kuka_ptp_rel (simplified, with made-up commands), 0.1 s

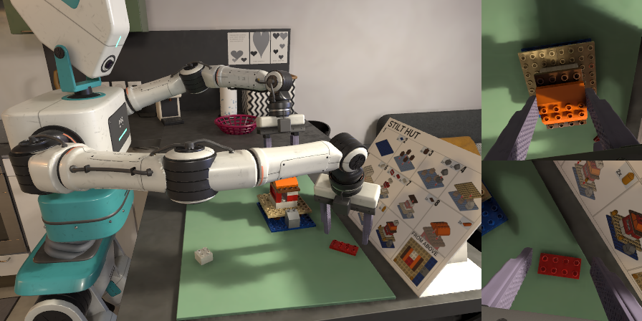R joints 94 27 -97 44 -70 71 -39, 685 -223 953, 23 30 -93, 79 -61 0, 79. L joints 108 2 -108 50 -57 80 -42, 576 -18 1027, 2 -21 -98, 100 8 0, 62. Torso joints 356. Base. Camera 353 -867 1415, 11 92 -37, 99 -13 -2

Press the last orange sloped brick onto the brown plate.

R: PTP_REL {A1 0.04, A2 -0.13, A3 0.03, A4 -0.28, A5 0.05, A6 0.15, A7 -0.12}
L: PTP_REL {A1 0.43, A2 -0.28, A3 -1.76, A4 -0.02, A5 1.63, A6 -0.86, A7 -0.46}
L: GRIP(52.3)
SET_torso({t1 -1.0})
